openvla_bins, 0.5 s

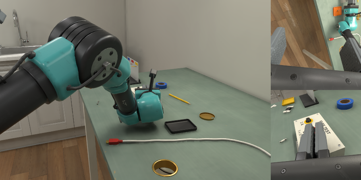R 43 -1 938, -5 -35 94, 100 -3 4, 4. L -436 -192 667, 50 53 69, 86 -39 -32, 94. Camera 394, -1 -94 -35

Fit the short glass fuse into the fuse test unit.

129 128 128 129 129 128 43 128 128 128 128 128 128 255
